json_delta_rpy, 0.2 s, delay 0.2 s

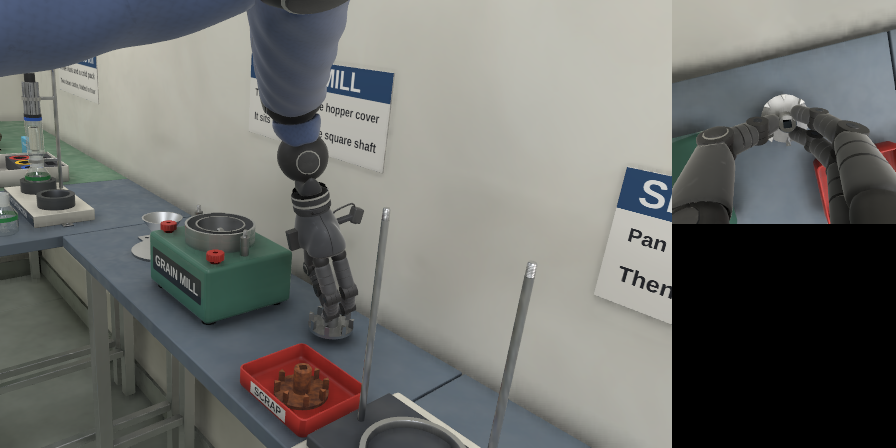R 843 -238 60, 25 -7 -96, -26 -97 0, 12, tips 0 -17 174, 15 18 177, -15 17 176. Base. Camera 280 -866 482, 63 71 -31, 76 -64 9

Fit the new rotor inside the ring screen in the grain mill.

{"arm": {"position": {"x": 0.8, "y": 0.4, "z": 32.9}, "rotation": {"roll": 0.0, "pitch": 0.1, "yaw": 0.3}, "grip": 0.00}}
